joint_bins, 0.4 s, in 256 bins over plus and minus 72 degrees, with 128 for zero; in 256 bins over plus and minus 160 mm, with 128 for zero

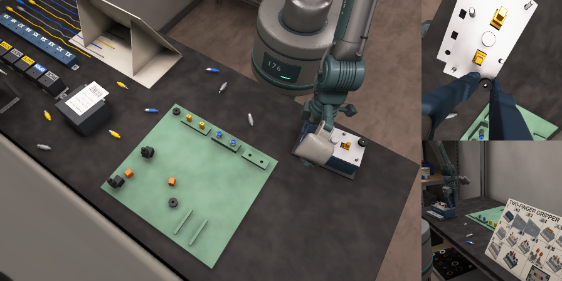R joints -26 27 121 -4 24 103, 469 208 82, 13 3 -99, 95 28 13, 24. Torso joints 220. Base. Camera 948 195 810, -41 -27 -87, -53 85 -1

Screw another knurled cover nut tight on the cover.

127 129 126 119 132 170 111 128 128 128 128
